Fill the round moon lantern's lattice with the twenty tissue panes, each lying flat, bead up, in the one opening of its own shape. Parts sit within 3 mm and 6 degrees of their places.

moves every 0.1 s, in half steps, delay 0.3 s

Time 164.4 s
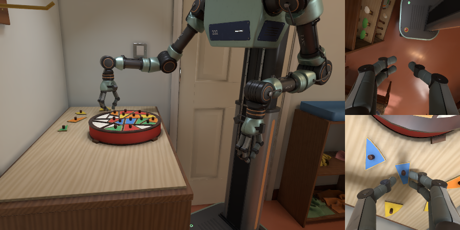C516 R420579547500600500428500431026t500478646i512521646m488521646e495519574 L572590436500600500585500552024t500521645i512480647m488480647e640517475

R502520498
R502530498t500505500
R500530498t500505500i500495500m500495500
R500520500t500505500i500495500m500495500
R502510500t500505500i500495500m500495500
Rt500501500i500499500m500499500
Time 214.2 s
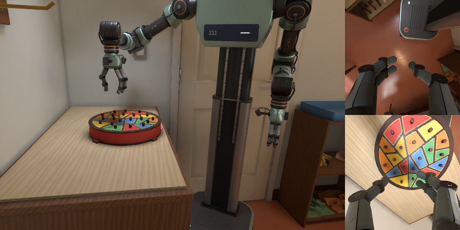C516 R439544494500600500589500455059t500461646i512538646m488537647e450495572 L608590471500600500540500592024t500521645i512480647m488480647e641517542

hold
hold
hold
hold
hold
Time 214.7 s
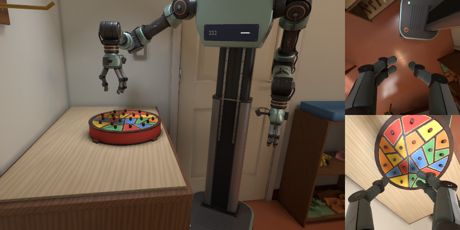C516 R439544494500600500589500455059t500461646i512538646m488537647e450495572 L608590471500600500540500592024t500521645i512480647m488480647e641517542

hold
hold
hold
hold
hold
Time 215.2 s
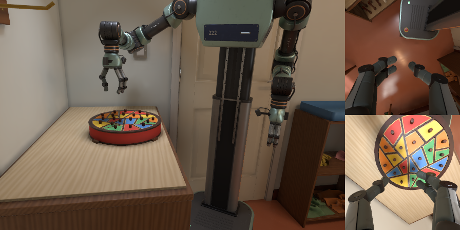C516 R439544494500600500589500455059t500461646i512538646m488537647e450495572 L608590471500600500540500592024t500521645i512480647m488480647e641517542

done
